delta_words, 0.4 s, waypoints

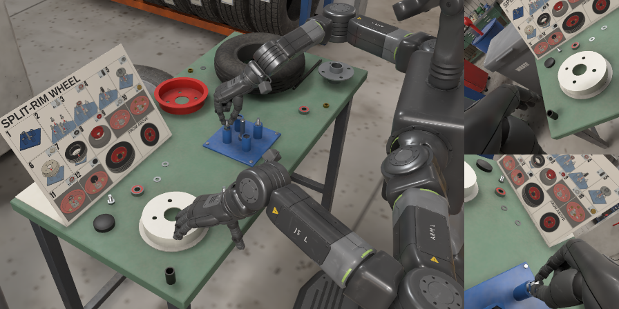R -15 853 1113, -5 100 -1, -100 -5 -2, 0, tips 15 37 125, 16 56 127, 7 44 68, -10 41 60, -21 40 54. L -40 773 633, 0 100 0, 92 0 -39, 96, tips 15 12 123, 21 -106 124, 4 -106 125, -13 -107 122, -28 -104 102. Base. Camera 940, 0 66 75, 100 0 0

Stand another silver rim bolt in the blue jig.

R left 1 down 8 near 1 cw 2 open 1t501507498i501493498m500500500r500499501l500500500 L right 0 tipaway 0 B500500500
